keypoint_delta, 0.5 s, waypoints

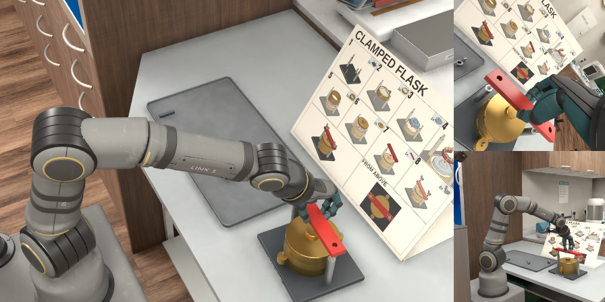R 159 899 711, 2 100 -1, 92 -2 39, 22, tips 13 22 104, 17 57 105, 4 57 105. Base. Camera 1038, 0 72 70, 100 0 0

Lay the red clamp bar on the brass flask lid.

R499506500514499506487499494t502523492i500485495m500491497 B500499500
